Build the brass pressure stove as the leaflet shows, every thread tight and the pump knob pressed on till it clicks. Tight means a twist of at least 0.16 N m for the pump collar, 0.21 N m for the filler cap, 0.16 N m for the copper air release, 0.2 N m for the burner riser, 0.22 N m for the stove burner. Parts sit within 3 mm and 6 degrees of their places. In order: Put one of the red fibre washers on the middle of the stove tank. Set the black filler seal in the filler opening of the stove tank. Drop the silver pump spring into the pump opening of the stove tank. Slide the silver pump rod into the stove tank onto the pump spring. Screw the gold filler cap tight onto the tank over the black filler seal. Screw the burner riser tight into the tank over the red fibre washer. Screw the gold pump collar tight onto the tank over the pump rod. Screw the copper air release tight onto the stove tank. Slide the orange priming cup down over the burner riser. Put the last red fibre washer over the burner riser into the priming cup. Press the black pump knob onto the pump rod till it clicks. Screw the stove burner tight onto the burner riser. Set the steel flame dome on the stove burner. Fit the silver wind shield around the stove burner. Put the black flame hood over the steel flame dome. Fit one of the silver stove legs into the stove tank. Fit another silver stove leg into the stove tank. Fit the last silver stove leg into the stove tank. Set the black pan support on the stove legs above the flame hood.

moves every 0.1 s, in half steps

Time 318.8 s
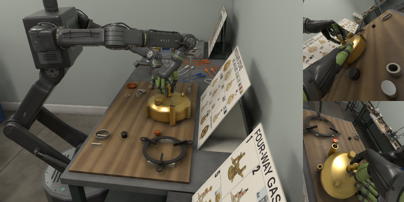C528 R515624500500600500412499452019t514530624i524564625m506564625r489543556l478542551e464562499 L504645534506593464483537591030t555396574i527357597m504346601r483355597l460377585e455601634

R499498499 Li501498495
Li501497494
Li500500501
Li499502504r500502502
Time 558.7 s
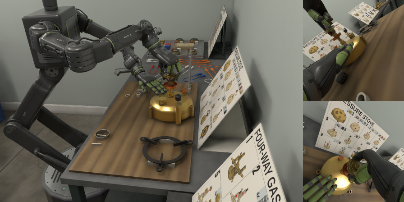C528 R515609501501600500583499445035t514520624i524573625m506568623r490541557l478541551e439566457 L493645526523592467448540575030t555396574i527357597m504346601r482355598l460377585e453604635

R503494500499612501500 Lr501504504
R500496500499612501500e567482578 Le509488490
R500496500500612503500e561452581 Le509488490
R499494499499612504500e554440583 Lm501526521r500504504e508488491
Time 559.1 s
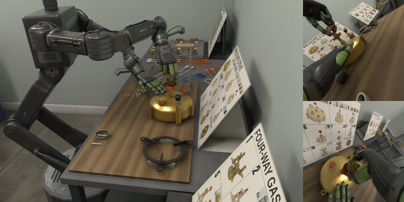C528 R516609502501600500517500401035t514521623i524573625m506568623r490543556l478542551e453563473 L493645526523591467448540575030t555396574i527357597m505346601r483356598l460377585e453604635

R499494499499612504500e546436589 Lm501527521
R497494497499612504500e539438594
R496494499500612503500e532454596
R497492500500584500500e520472574
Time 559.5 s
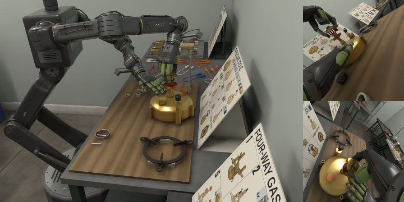C528 R517609501499600499440499420035t515521623i524573625m506568623r490543556l478542551e461551492 L493645526523591467448540575029t555396574i527357597m505346601r482356598l460377585e453604635

R499492499500538500500 Li500501501
Rt502511499i498492499 Lm501527521
Rt502509500i498493499m500499500
R497494500t502511499
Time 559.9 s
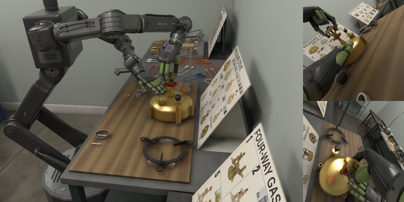C528 R517609501499600499434499425037t516519624i524573625m506568624r490543556l478542551e462550497 L493645526523591467448540575029t555396574i527357597m504346602r482356598l460377585e453604635

R497494500500496500500t501506499i500497500
R497492500500490500500t500501499i501500500m500500499 Lr500503503
R497492500500464500500t499499499i500502500m500502500 Lm501527522
R499494499501426499500t499497500i500504500m500505500
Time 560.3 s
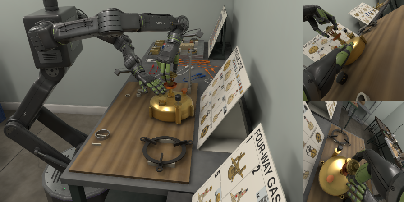C528 R517608501499600499450499414042t516516624i524576625m506570624r490543556l478542551e461548494 L493645526523591467448540575030t555396574i527357597m504346601r482356598l460377585e453604635

R499496499501400499500t499493500i500508500m500512501r500498502l500499502e468460437 Lr500503504
R497496500500392500500t499493500i500507500m500514501r500499504l500499503
R499500501500392500500t499494500i500504500m500509501r501497505l500499503e455468430 Lr500503504
R499500501500392500500t500500501m500502501r500499506l501498505 Lm501528522
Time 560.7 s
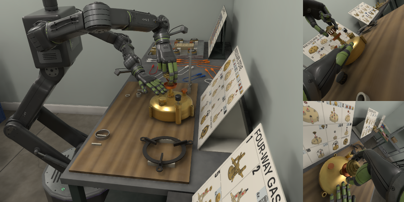C528 R516608501500600499527499404059t515509624i524583626m506583625r490540560l478541554e453540479 L493645526523592467448540575030t555396574i527357597m504346601r482355598l460377585e453604635

R499500501500392500500t500502500r500500504l501499503 Lr500502503
R499500501500392500500m500499500r500501503l500500503e439504419 Lr501503503
R500498500500392500500t500501500i499499500r500500502l500500502 Lr501504504
R499500499501392501500r500500502e435520429 Lr501505504
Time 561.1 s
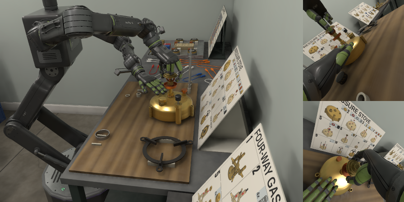C528 R515608501500600499589499454056t515511624i524582626m506582625r490541565l478540558e441541463 L493645526523591467448540575030t555396574i527357597m504346601r482355598l460377585e453604635

R499500499503398500500 Lm501528522r500502502
R500498500501410499500r500500501l501500501
R500498500501416499500e467518471 Lr500502503
R501498501501422499500 Lm501529522
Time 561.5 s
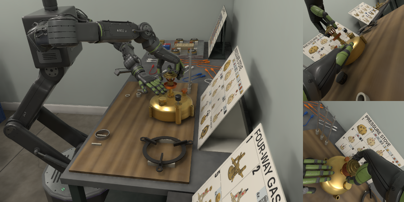C528 R515608501501600499598499519056t515511624i523582626m506582625r490541566l479540559e431545453 L493645526523591467448540575030t555396574i527357597m504346601r482355598l460377585e453604635

R503498500501426499500l500499501
R501500499501428501500e501540493 Lr501502501
R500500500501426501500e514558499 Lm502529522
R500500500500420500500e525562508 Lr501502502
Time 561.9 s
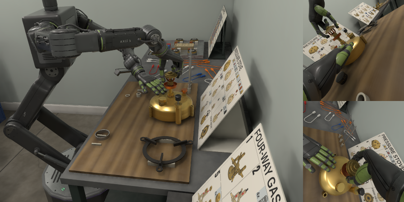C528 R515608500501600501574499567056t515511625i523582626m506582625r490540566l478539560e431553451 L493645526523591467448540575029t555396574i527357597m504346602r483356597l460377585e453605635

R500498500499414499500e541556523 Lr501503503
R500500503500406500500
R500500503500412500500
R500498503500446500500 Li500501501r500503504
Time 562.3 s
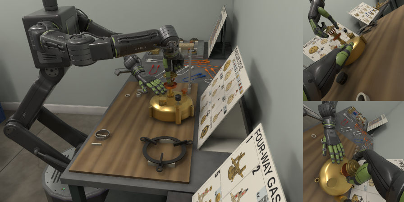C528 R515608500500600501521499598056t515511625i523582626m506582625r490540566l478539560e441562459 L493645526523591467448541575029t555396574i527357597m505346602r483356598l460377585e453604635

hold
hold
Lm501528522r500502502
hold
hold
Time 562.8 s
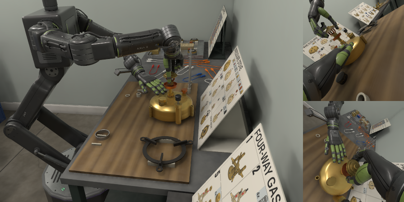C528 R515608499500600501518499598056t515511625i523582626m506582625r490540566l478539560e443562460 L493645526523591467448540575029t555396574i527357597m504346602r483356598l460377585e453604635

R501500501 Lr500501502
hold
Li500501501
Lr500504504
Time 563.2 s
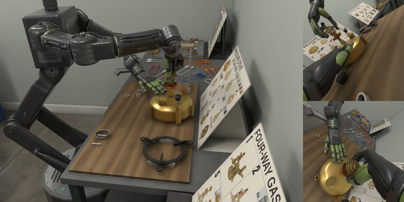C528 R515608499500600501518499598056t515511625i523582626m506582625r490540566l478539560e443562461 L493645526523591467448540575030t555396574i527357597m504346601r482355598l460377585e453605635

Lr500505505
Rt500508500i500492500m500492500 Lr500504503
Rt500512500i500488500m500488500 Lr500501500
Rt500507500i500493500m500493500 Lr500501501
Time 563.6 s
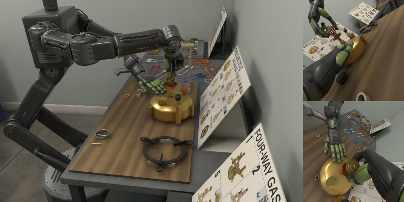C528 R515608499500600501518499598044t515516625i523576626m506575625r490540566l478539560e443562461 L493645526523591467448540575030t555396574i527357597m504346601r482356597l460377585e453604635

Rt500504499i500500499m500501499l500500499 Lr500502502
Rt501510498i500497499m500500499r500500497l501500497 Lr500501502
Rt501516497i499493499m500497499 Lr500502502
R500498503500512500500m500496499r500500497l501501497
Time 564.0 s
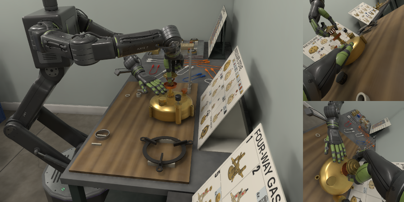C528 R515608499500600501518499598040t515519624i524576625m506573624r490540564l479539557e443562461 L493645526523591467448541575030t555396574i527357597m504346601r482355597l460377585e453605635

R500496503500552500500t501516498i499489499m500494499r500500497l501501497
R499496504499586499500t502515497e440480450
R499494504500592497500t502515497r500500497l500500498 Lr500502503
R499494504501584499500r500500497l500500498e460468473 Lm501528522r500501502
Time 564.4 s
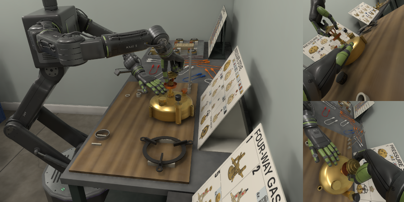C528 R515608499501600500563500577037t514520624i524575625m506569624r490540561l479540554e433559452 L493645526523591467448540575030t555396574i527357597m504346601r482355597l460377585e453604635

R500496506500580500500l500500498 Lr500502502
R502494504500578500500t503516497i499490498r500501497l500501498 Lr500502502
R502494504500578500500
R502496504500582500500e512476511
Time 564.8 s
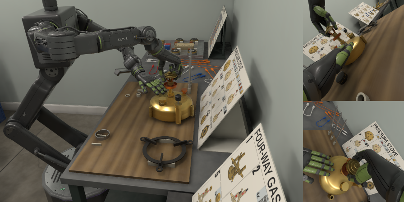C528 R515608500501600500595499530036t514520624i524574625m506568624r490541557l479541552e430554450 L493645526523591467448540575030t555396574i527357597m504346601r482355597l460377585e453605636

R503494503499586499500
R503494503497590500500r499501499l500501499e537476530
R503496503499598501500
R504494501499608501500e564480560 Lm502528522
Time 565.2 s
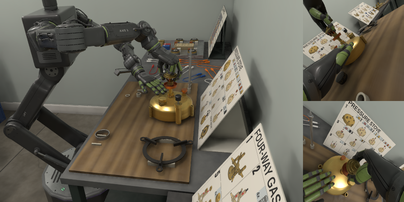C528 R515609501501600500597499474036t514520624i524574625m506568624r490542556l478541551e437550456 L493645526523591467448540575030t555396574i527357597m504346601r482355597l460377585e453604635

R504494501499612501500
R504494501497614500500e571488582 Lr501502502
R503494500499612501500 Li500501502
R503494500497612503500t505516497r500501500e559504584
